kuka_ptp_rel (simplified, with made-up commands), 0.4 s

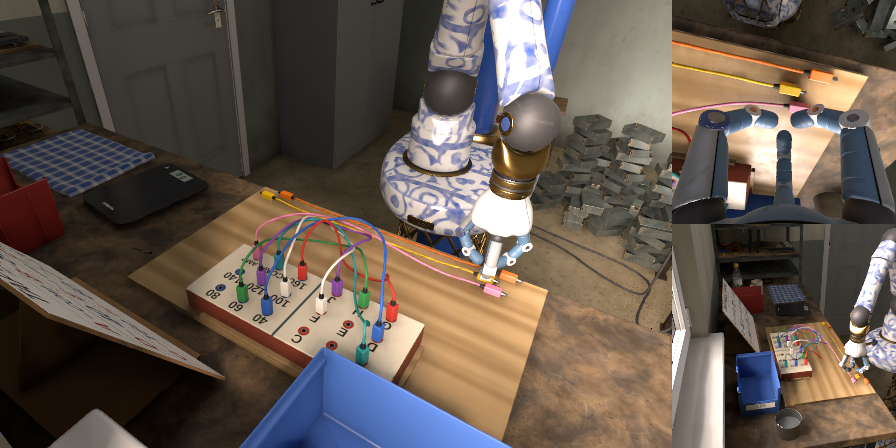R joints -15 20 21 123 -12 39 -28, 370 203 59, 0 0 -100, 32 95 0, 17, tips 0 -16 133, 14 8 133, -14 8 132. Torso joints 576. Base. Camera 968 263 521, -71 -41 -58, -52 85 3

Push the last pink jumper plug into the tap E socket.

PTP_REL {A1 -0.93, A2 3.55, A3 -1.75, A4 1.45, A5 -2.48, A6 -4.86, A7 1.52}
GRIP(1.6)
SET_thumb({thumb_x 0.0, thumb_y 6.1, thumb_z 0.0})
SET_index({index_x -5.8, index_y -2.2, index_z 0.1})
SET_middle({middle_x 4.8, middle_y -3.0, middle_z 0.1})
